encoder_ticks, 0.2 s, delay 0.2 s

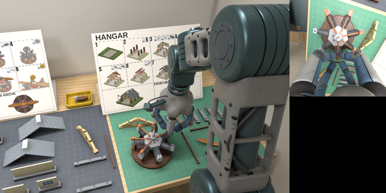R joints 49 -34 13 122 0 45 23, 480 -210 95, 1 0 -100, 78 -62 0, 20, tips 0 -19 158, 20 0 158, 0 20 159, -20 0 158. Torso joints 574. Base. Camera 74 101 688, 65 -33 -68, -42 -91 5
2605,1666,2195,3438,2046,2556,2310,20,0,-19,158,20,0,158,0,20,159,-20,0,158,574,0,0,2048

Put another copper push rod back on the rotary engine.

2575,1756,2209,3377,2047,2602,2547,24,0,-22,158,21,0,158,0,21,158,-21,0,158,574,0,0,2048
